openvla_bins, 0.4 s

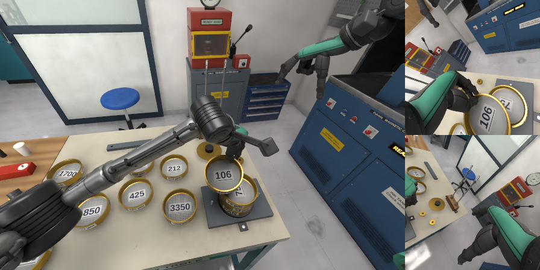R 271 -135 472, -1 74 67, -64 -52 57, 96, tips 15 -12 123, 24 105 124, 6 106 125, -10 40 66, -21 39 60. L 85 64 475, 0 74 68, -57 55 -61, 0, tips 15 -39 124, 23 -53 125, 6 -52 124, -10 -43 56, -22 -41 51. Base. Camera 1322, 2 -74 -67

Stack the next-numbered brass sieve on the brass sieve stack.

128 128 128 128 128 128 255 128 128 128 128 128 128 128 128 128 128 128 128 128 128 128 162 135 122 128 128 128 0 127 128 128 128 128 128 128 127 129 128 128 128 128 128 128 128 128 128
